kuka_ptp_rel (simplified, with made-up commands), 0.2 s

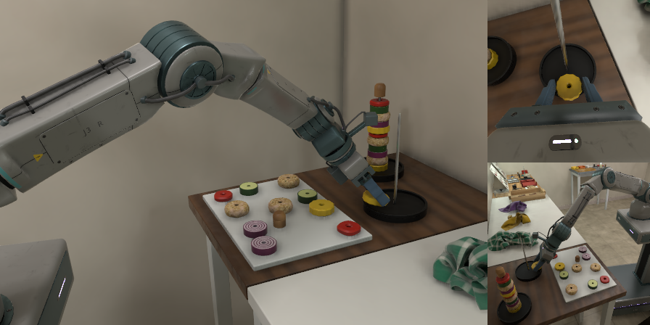R joints -20 65 22 61 -68 36 -106, 773 335 44, 62 0 -79, 1 -100 1, 52. Torso joints 542. Camera 395 -552 494, 11 93 -36, 99 -14 -6

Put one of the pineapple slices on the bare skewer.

PTP_REL {A1 0.45, A2 -3.06, A3 0.70, A4 1.57, A5 1.08, A6 1.02, A7 -0.96}
GRIP(51.5)
